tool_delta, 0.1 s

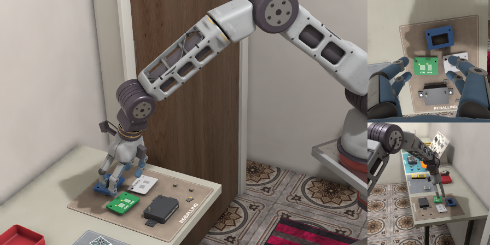R -195 891 1287, -24 96 14, 56 2 83, 79, tips 18 -48 146, 18 48 147, -18 48 147, -18 -48 147. Camera 970, -2 49 87, 100 4 0

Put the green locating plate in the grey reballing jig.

R501496523498500501501t500500500i500500500m500500500r500500500
